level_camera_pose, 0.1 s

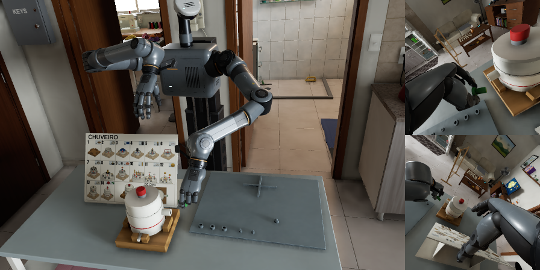R -239 486 1127, 0 100 0, -34 0 -94, 96, tips 17 -13 122, 29 106 123, 6 107 125, -18 107 121. L -120 747 869, -16 99 6, 22 -2 97, 7, tips 17 -31 123, 25 -64 124, 6 -45 63, -14 -43 56. Camera 1717, -4 48 88, 100 8 0
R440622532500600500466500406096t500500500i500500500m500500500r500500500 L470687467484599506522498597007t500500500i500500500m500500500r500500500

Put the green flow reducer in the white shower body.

L468686465483598505506496600000t503488496i499511497
